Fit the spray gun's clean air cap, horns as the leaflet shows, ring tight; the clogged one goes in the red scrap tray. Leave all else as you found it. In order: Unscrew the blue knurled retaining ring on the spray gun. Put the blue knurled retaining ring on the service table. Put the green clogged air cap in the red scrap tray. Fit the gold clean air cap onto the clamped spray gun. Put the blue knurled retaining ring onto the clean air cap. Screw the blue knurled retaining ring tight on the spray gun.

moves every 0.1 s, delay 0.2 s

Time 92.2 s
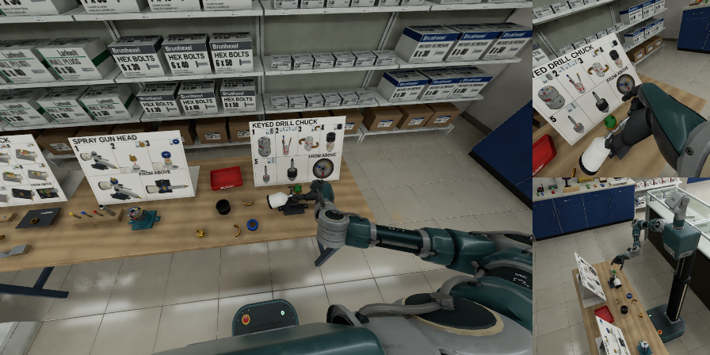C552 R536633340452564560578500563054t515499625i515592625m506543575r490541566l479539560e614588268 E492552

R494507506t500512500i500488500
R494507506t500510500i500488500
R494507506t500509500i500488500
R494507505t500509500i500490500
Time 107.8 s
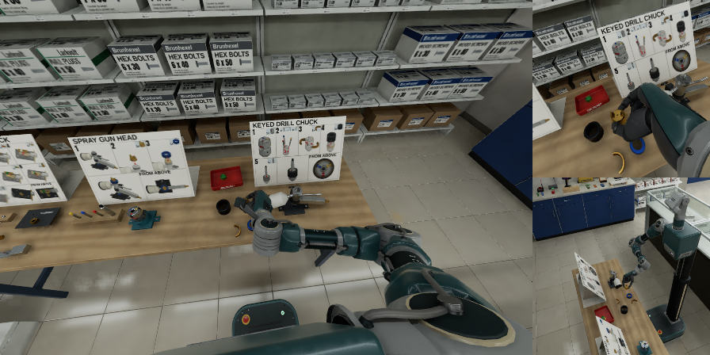C552 R485639332436568536550500587013t515527624i516565625m507545563r490542556l478542551e581616284 E492552

R551489516500492500500e551447481
R550488516500491500500
R550489516500491500500
R548489515500492500500
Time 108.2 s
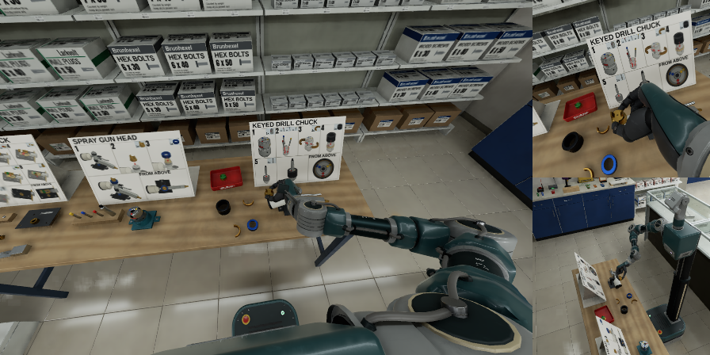C552 R507635339432568528538500593013t515527624i516565625m507545563r490542556l478542551e605595278 E492552

R542490513500493500500
R532492510500495500500
R521495506500496500500
R509497502
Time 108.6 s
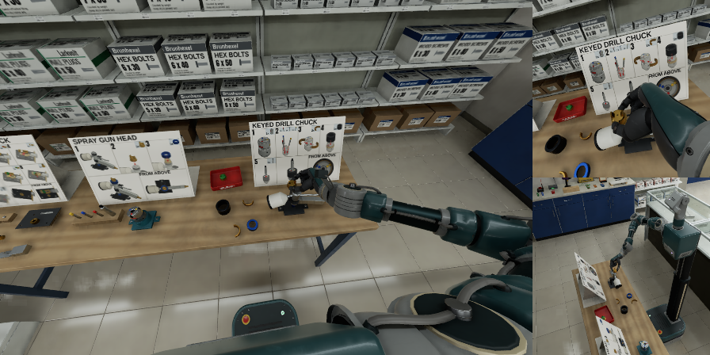C552 R525631345430568520528500596013t515527624i516565625m507545563r490542556l478542551e618575268 E492552

R501499500
Rt503515496r500501500
hold
hold
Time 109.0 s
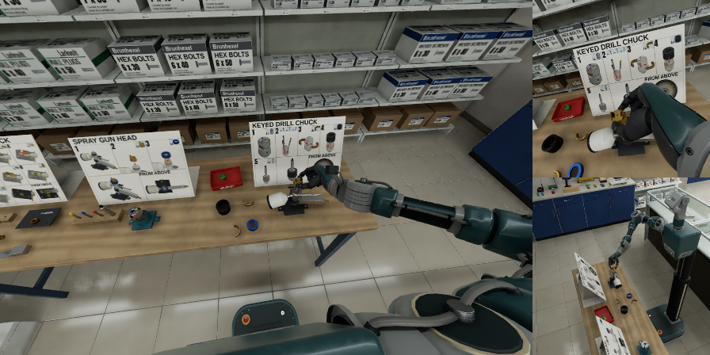C552 R531630347429568518524500597013t515527624i516565625m507545563r490542556l478542551e620571266 E492552

hold
R498499498
hold
hold
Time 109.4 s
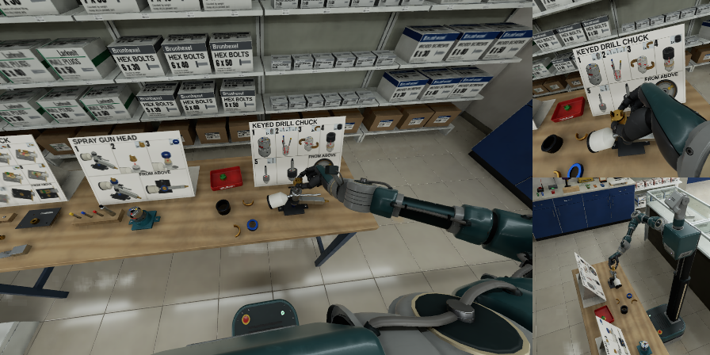C552 R531630347429568518525500597013t517528624i516565625m507545563r490543556l478542551e620571266 E492552

hold
R501507498500497500500
R502515497500494500500
R501515497500495500500
R500512497
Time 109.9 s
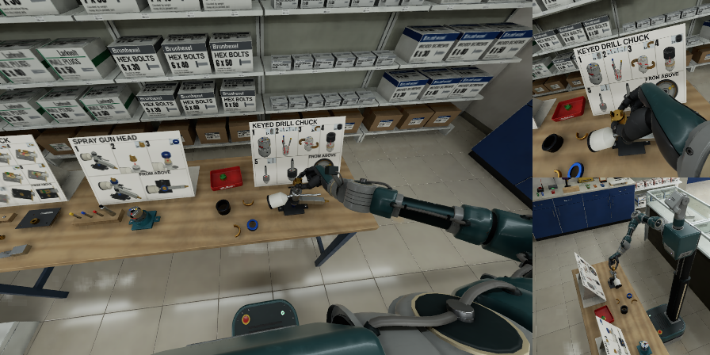C552 R531630347429568518524500597013t517528624i516565625m507545563r490543556l478542551e620571266 E492552

R499509498
R498508499
R498504499
hold
